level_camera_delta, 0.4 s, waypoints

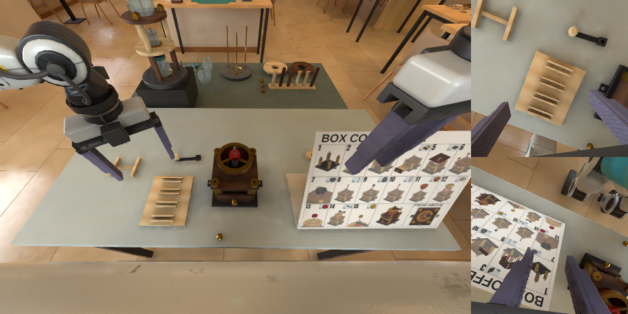R 228 234 159, 0 100 0, -97 0 -26, 48. L -232 358 236, 0 100 0, 87 0 50, 121. Base. Head 0 54. Camera 537, 0 81 58, 100 0 0

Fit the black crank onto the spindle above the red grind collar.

R500500500 L534542553500451500455 B500500500
